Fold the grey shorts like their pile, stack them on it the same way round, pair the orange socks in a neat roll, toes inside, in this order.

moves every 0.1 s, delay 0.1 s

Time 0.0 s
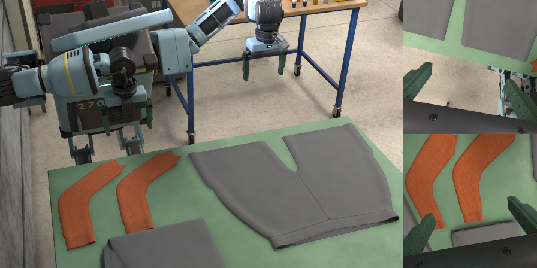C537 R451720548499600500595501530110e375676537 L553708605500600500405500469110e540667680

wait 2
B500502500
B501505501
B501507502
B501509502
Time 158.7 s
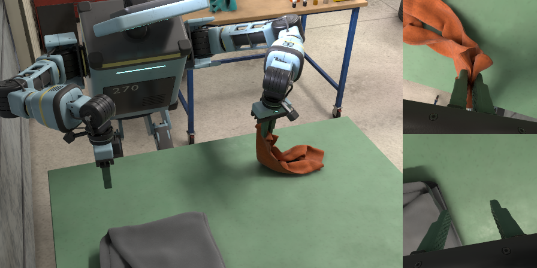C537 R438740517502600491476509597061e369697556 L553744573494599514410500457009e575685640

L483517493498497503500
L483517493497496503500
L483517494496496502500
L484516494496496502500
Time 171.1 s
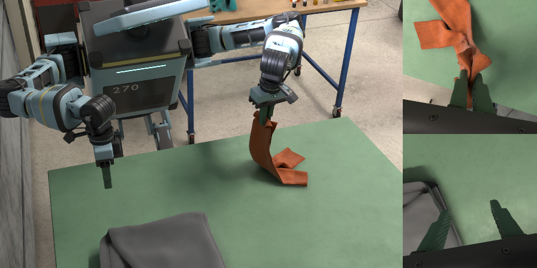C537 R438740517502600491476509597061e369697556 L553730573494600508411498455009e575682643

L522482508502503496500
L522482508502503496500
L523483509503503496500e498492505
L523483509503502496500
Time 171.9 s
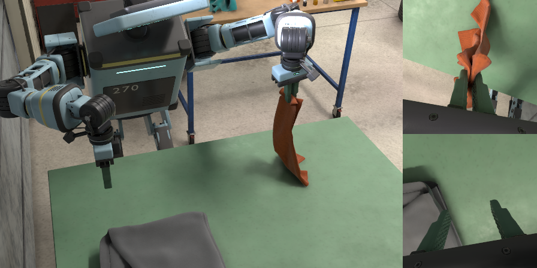C537 R438740517502600491476509597061e369697556 L573714580508599514408513463009e575678647

L524485509502502496500
L525486510502502496500e498492506
L525486511502502496500e497489507
L525485510501502496500e497489506
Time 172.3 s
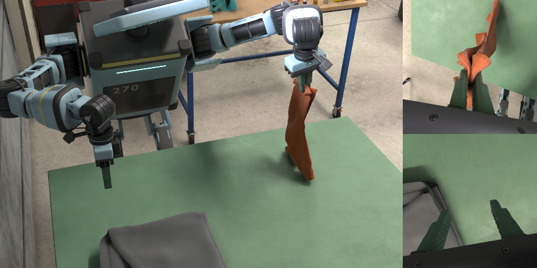C537 R438740517502600491476509597061e369697556 L584708584513598518408519467009e575675649

L525486510501502496500e497490506
L524488509502502496500e496492505
L515493506501501497500
hold
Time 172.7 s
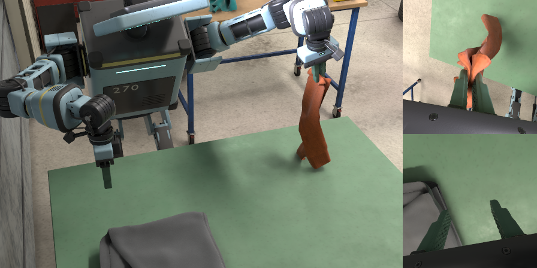C537 R438740517502600491476509597061e369697556 L595702589519596519408524470009e573671652

L500499500
hold
hold
hold
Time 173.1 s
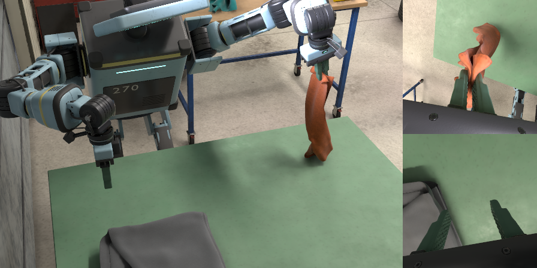C537 R438740517502600491476509597061e369697556 L596701589520596519408525470009e573671652

hold
hold
hold
hold
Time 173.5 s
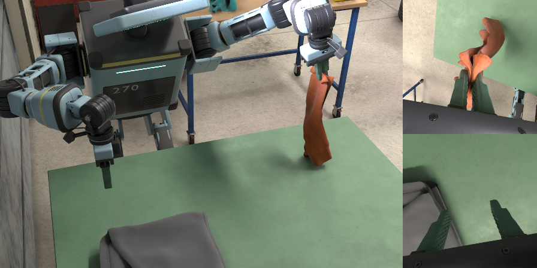C537 R438740517502600491476509597061e369697556 L596701589520596519408525470009e573671652

hold
hold
hold
hold
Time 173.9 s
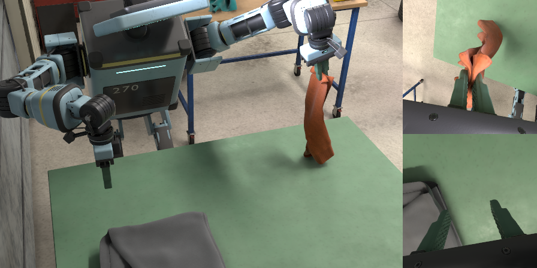C537 R438740517502600491476509597061e369697556 L596701589520596519408525470009e573671652

hold
hold
hold
hold
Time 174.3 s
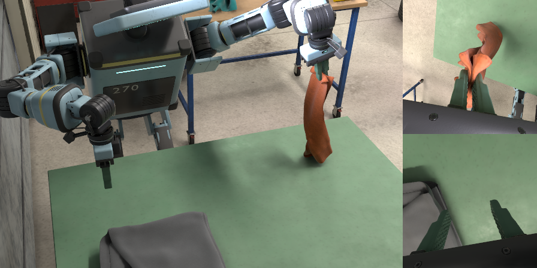C537 R438740517502600491476509597061e369697556 L596701589520596519408525470009e573671652

hold
hold
hold
hold
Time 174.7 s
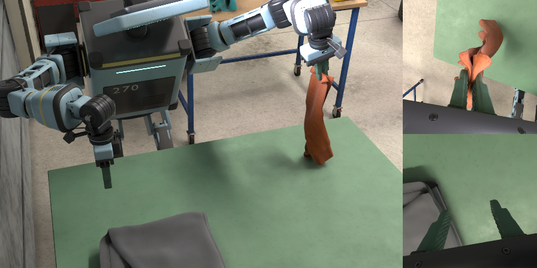C537 R438740517502600491476509597061e369697556 L596701589520596519408525470009e573671652

hold
hold
hold
hold
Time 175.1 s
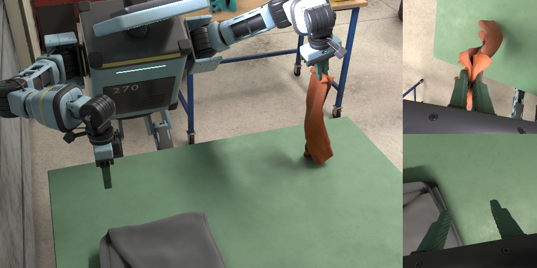C537 R438740517502600491476509597061e369697556 L596701589520596519408525470009e573671652

hold
hold
hold
hold
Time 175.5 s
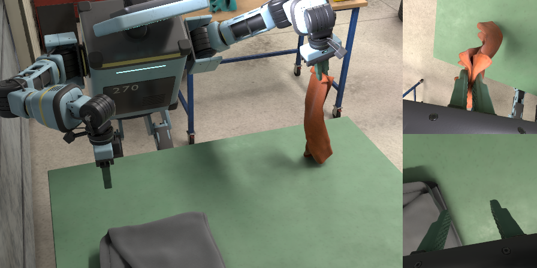C537 R438740517502600491476509597061e369697556 L596701589520596519408525470009e573671652

hold
hold
hold
hold
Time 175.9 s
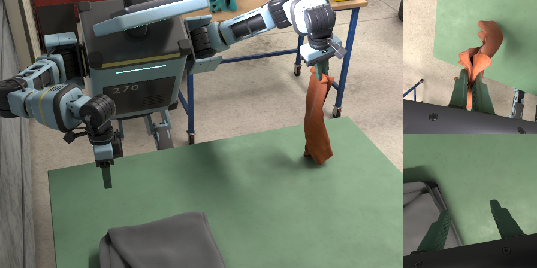C537 R438740517502600491476509597061e369697556 L596701589520596519408525470009e573671652

hold
hold
hold
hold
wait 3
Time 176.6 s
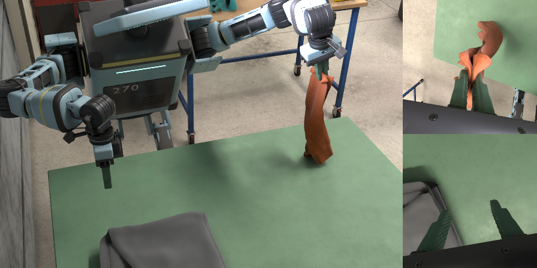C537 R438740517502600491476509597061e369697556 L596701589520596519408525470009e573671652

hold
hold
hold
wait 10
L500499500501503500500
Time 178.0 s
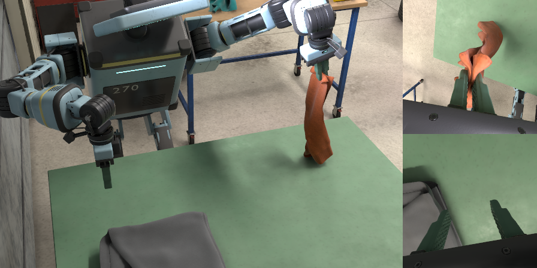C537 R438740517502600491476509597061e369697556 L596701589520596519408525470009e573671652

L500499499502506500500
L500499499502507500500
L500499499502508501500
L500498500503509501500
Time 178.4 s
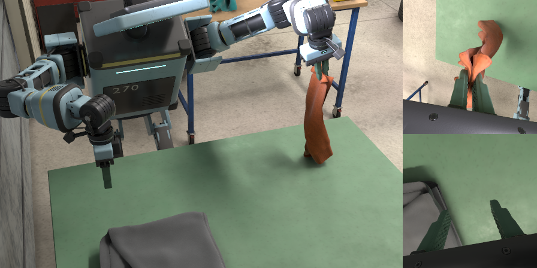C537 R438740517502600491476509597061e369697556 L596701589521596520406526477009e573671651

L501498500503510500500
L501498499503510500500
L500498499503511501500
L500498499503511501500
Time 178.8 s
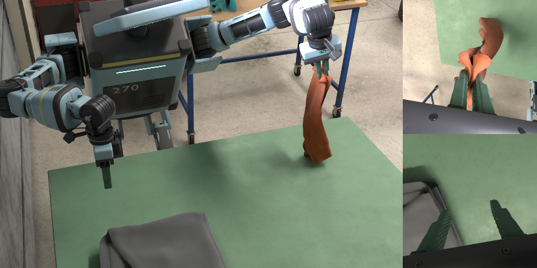C537 R438740517502600491476509597061e369697556 L596700589523595520404525492009e572671651

L501497499503512501500
L501497499503512501500
L500498499504512501500
L500498499504512501500
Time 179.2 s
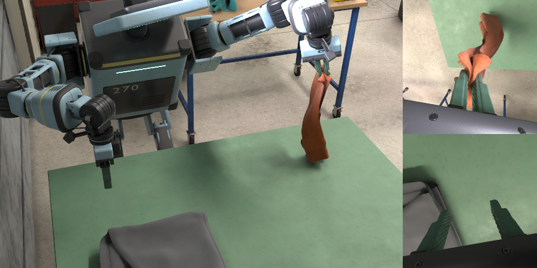C537 R438740517502600491476509597061e369697556 L596699588525595521403523510009e572670650

L500497499503513501500
L500497499503513501500
L500498499503512501500
L500498499503511501500
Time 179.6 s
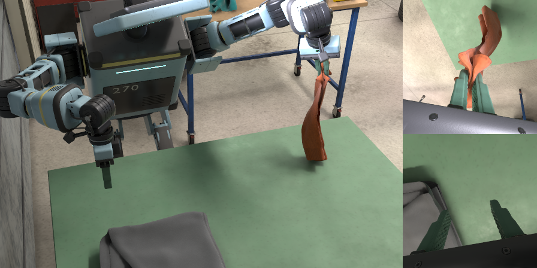C537 R438740517502600491476509597061e369697556 L596698588527594521407520529009e571669650

L500498499503511501500e497495501
L501498499503511501500
L500498499503510500500
L500498499503509500500
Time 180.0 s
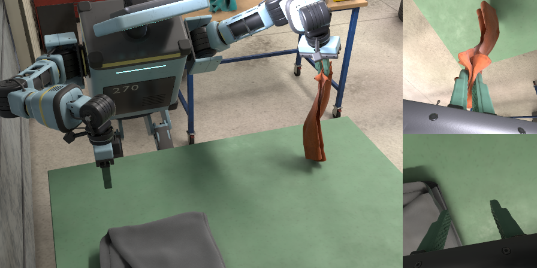C537 R438740517502600491476509597061e369697556 L597697587529594520413517546009e570668650

L500498499502508501500
L501499499502507501500
L501499500502506501500
L500499500501504500500
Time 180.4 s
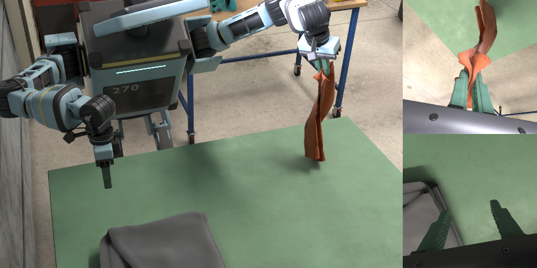C537 R438740517502600491476509597061e369697556 L597696587530593520419514557009e570668649

hold
hold
hold
hold
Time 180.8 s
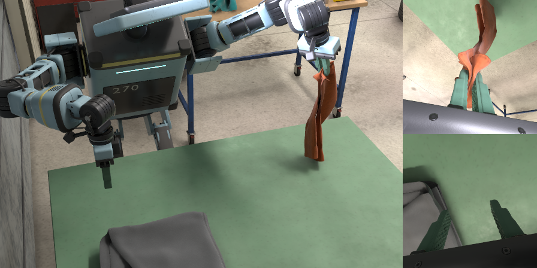C537 R438740517502600491476509597061e369697556 L597696587531593520421514559009e570668650

hold
hold
hold
hold
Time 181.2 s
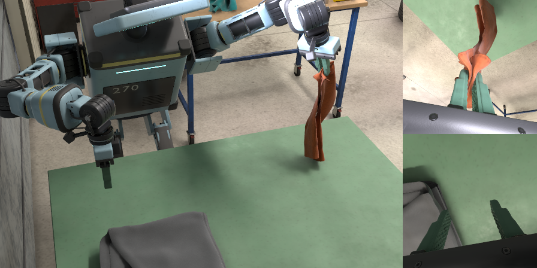C537 R438740517502600491476509597061e369697556 L597696587531593520421514559009e570668650

hold
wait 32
L498504499
L496508498
L495510497
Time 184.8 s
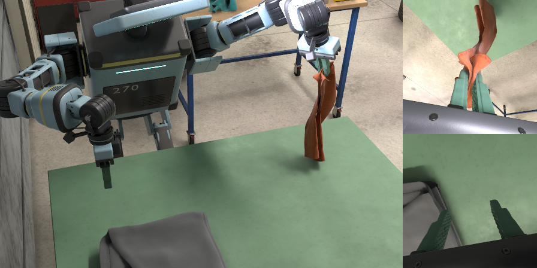C537 R438740517502600491476509597061e369697556 L596697587531593520421514559009e571668650

L494510497
L494510497e504507498
L493510496e504508498
L493511496e503506498
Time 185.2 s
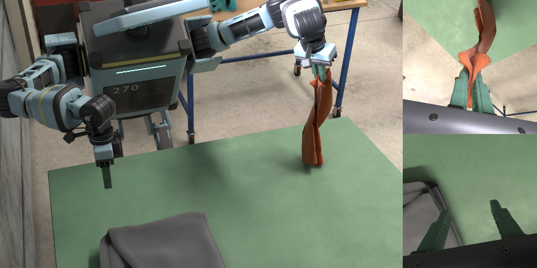C537 R438740517502600491476509597061e369697556 L594701586531593520421514559009e572670649

L492511496
L491511495
L490511495500500501500
L489512494500499502500
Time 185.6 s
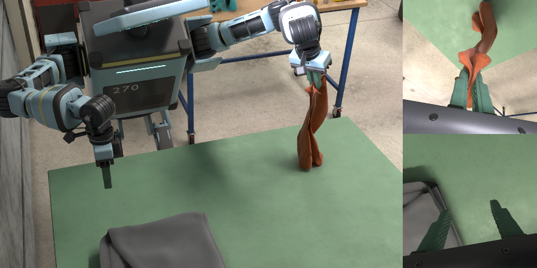C537 R438740517502600491476509597061e369697556 L590706584531593520421514559009e573672648

L487513494500498502500
L486514493500498502500
L486514493499498502500
L486514493499498502500
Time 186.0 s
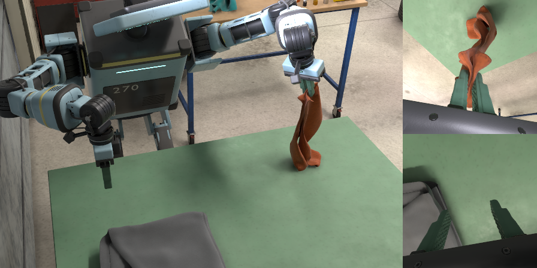C537 R438740517502600491476509597061e369697556 L585712581528594520419512557009e573674646

L486513494500497502500
L486513494500496502500
L487514493500496502500
L487514494499496502500e497500493
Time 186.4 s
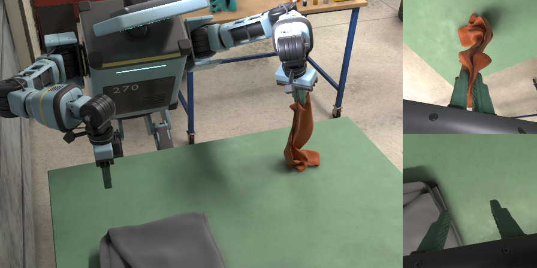C537 R438740517502600491476509597061e369697556 L579718578524595521416510553009e572676643

L487514494499495502500
L487513494500494503500
L486515494500493503500
L487515494499492502500
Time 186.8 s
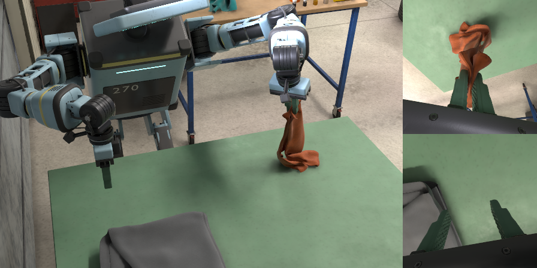C537 R438740517502600491476509597061e369697556 L573724575520595522412507546009e571677640

L486514494499492503500
L486513494499492503500
L486514495500492503500
L487514495500492503500
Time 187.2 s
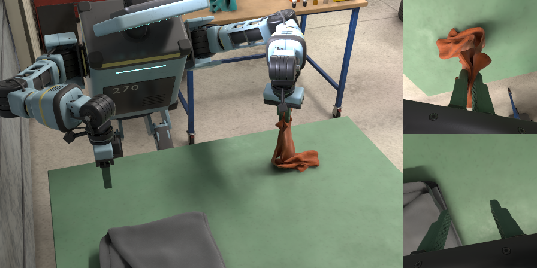C537 R438740517502600491476509597061e369697556 L567730573513596523406505535009e571680637

L487515495499491503500
L487514495498491503500
L487515495498491503500
L487514495498490503500e500504497
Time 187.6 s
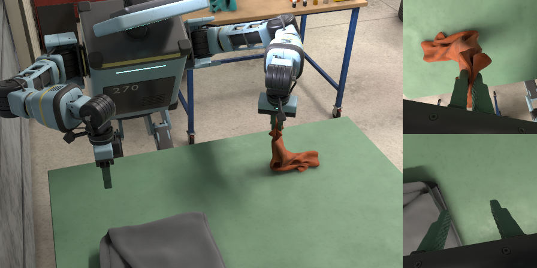C537 R438740517502600491476509597061e369697556 L560738570505597523402501520009e571683634

L486514495498489503500e500503498
L486514495498489503500e501505499
L487515495498489503500e501506498
L488514495497489503500e502505500
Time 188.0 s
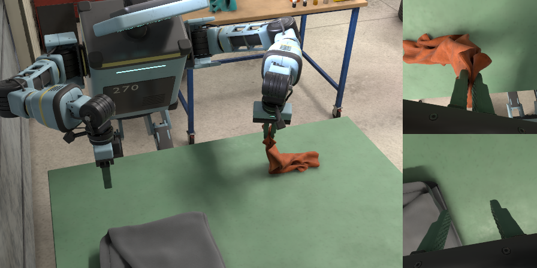C537 R438740517502600491476509597061e369697556 L555743568499598521400497506009e571684633

L487514495497489504500
L487513495497489504500
L487513495497490503497
L488513495497490502500
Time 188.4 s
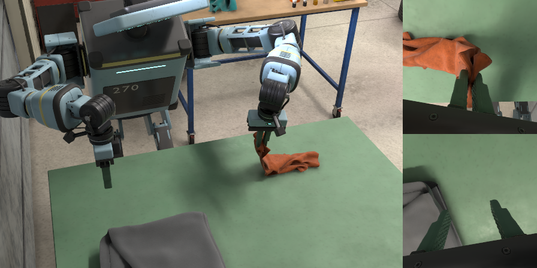C537 R438740517502600491476509597061e369697556 L549749566491598516401492490009e571687632

L488512495497490503500
L487512495497489503500
L487513496497489502500
L488512496497490502500
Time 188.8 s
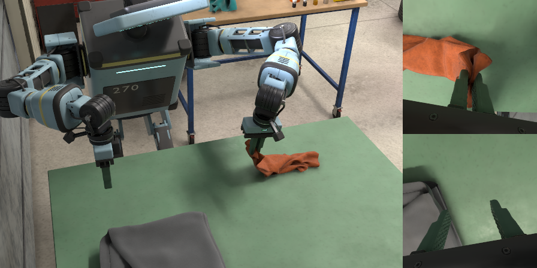C537 R438740517502600491476509597061e369697556 L543755564485598510404488474008e572690632

L488511496496490502500e502501503
L488511496496490502500e501501501
L488511496497490502500e501502501
L489511495497490502500
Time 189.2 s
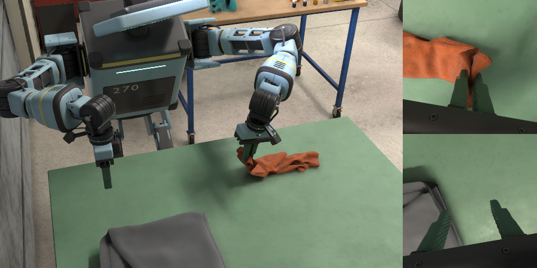C537 R438740517502600491476509597061e369697556 L538760562482598502409484461008e573691633

L489510496496491502500
L489509496496492502500
L489509496497493502500
L489508497497493503500
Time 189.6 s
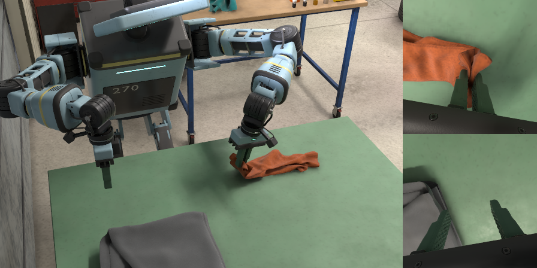C537 R438740517502600491476509597061e369697556 L533765560479598494416479450008e573692633

L490508497497494503500
L491507496497494502500
L490507496497495502500
L490506497496495502500
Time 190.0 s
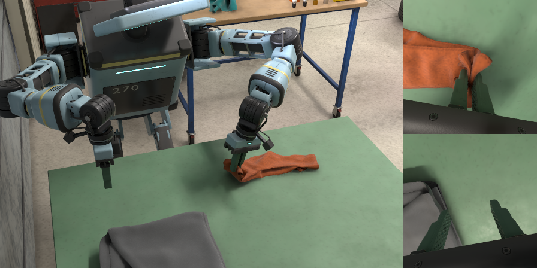C537 R438740517502600491476509597061e369697556 L528768559477597488422474443008e574694632

L490506497497495502500
L491505497497495502500e498497498
L491505497497496502500e498497498
L491504497497497501500e499501498
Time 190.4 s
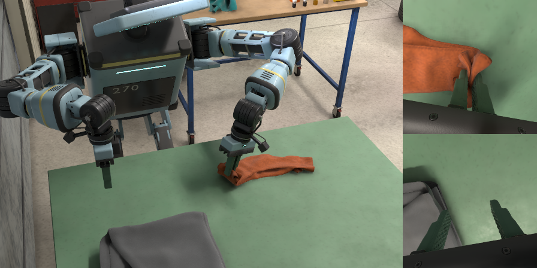C537 R438740517502600491476509597061e369697556 L524771557475595482427469439008e573694632

L491505497497497501500e499501498
Le500502499
hold
L500500500
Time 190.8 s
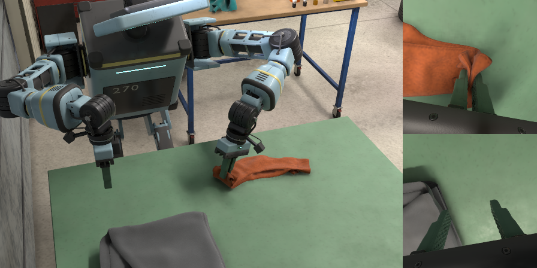C537 R438740517502600491476509597061e369697556 L521772556475594477430466437008e573694631

hold
hold
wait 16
L501501500495500506500
L501502500490500511500
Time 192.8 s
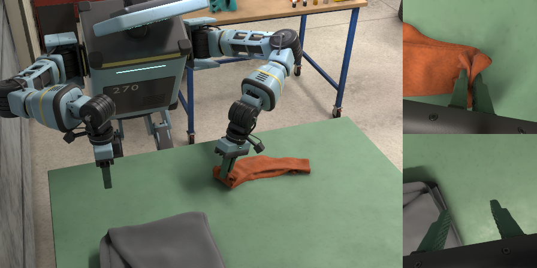C537 R438740517502600491476509597061e369697556 L520772556474593476430464438008e573695631

L502502501489501513500
L501501501490501512500
L501501501491500511500e511514519
L500501501492500510500
